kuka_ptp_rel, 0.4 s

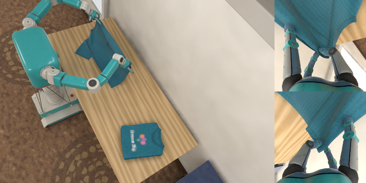R joints 84 67 -65 79 78 -68 33, 659 -373 249, 57 1 -82, 82 0 57, 0, tips 0 -1 121, 79 0 121, 0 13 123, -75 0 122. L joints 98 57 -82 85 -103 66 -127, 652 241 248, 58 0 -82, -82 0 -58, 1, tips 0 5 122, 84 0 118, 0 -10 123, -75 0 121. Torso joints 365. Base. Camera 9 -1159 1691, 36 32 -88, 85 -50 16

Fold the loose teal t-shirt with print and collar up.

R: PTP_REL {A1 -1.12, A2 2.75, A3 0.45, A4 4.99, A5 -0.30, A6 -0.12, A7 2.40}
L: PTP_REL {A1 -0.03, A2 3.97, A3 0.13, A4 8.72, A5 -1.41, A6 1.24, A7 5.03}
L: GRIP(0.0)
